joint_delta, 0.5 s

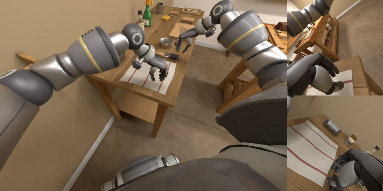R joints 57 61 -23 84 87 -77 -35, 628 -399 975, 0 0 -100, 74 67 0, 18, tips 13 24 105, 18 55 105, 3 55 105, -10 56 102, -24 57 92. L joints 91 4 -79 87 90 -66 -28, 496 -197 958, 0 1 -100, 29 96 1, 19, tips 13 -24 104, 18 -55 105, 3 -55 105, -10 -56 102, -23 -57 92. Torso joints 210. Camera 213 -25 1296, 53 -20 -82, -35 -94 0

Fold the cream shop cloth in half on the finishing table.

R527428468380483509380501t500499500i500501500m500501500r500500500l500500500 L513394432325656453171500t500500500i500499500m500500500r500500500l500500500
